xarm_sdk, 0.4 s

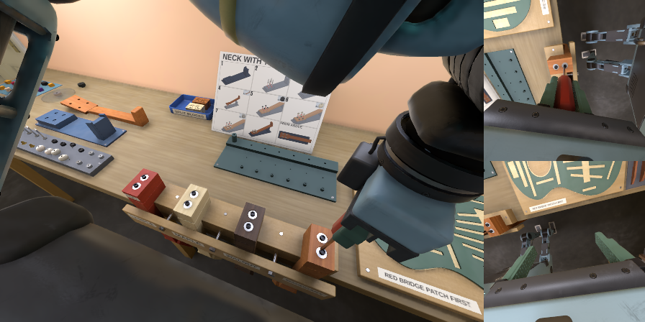R 291 -365 302, 0 0 -100, 0 -100 0, 110. L 319 -74 221, 0 1 -100, -93 37 0, 26. Base. Head 20 48. Camera 188 27 447, 63 23 -74, 34 -94 0
right.set_servo_cartesian([290.7, -365.1, 302.5, 180.0, -0.2, 0.0])
right.set_gripper_position(850)
left.set_servo_cartesian([318.9, -73.9, 220.8, 179.8, 0.4, -111.6])
left.set_gripper_position(203)
base.move(0.0, 0.0, 0.0)
head.move(20.0, 48.1)

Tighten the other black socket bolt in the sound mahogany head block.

right.set_servo_cartesian([291.1, -365.2, 302.3, 180.0, -0.1, 0.0])
left.set_servo_cartesian([317.0, -71.5, 224.1, 179.8, 0.4, -111.6])
left.set_gripper_position(0)
base.move(0.0, -0.2, 0.0)
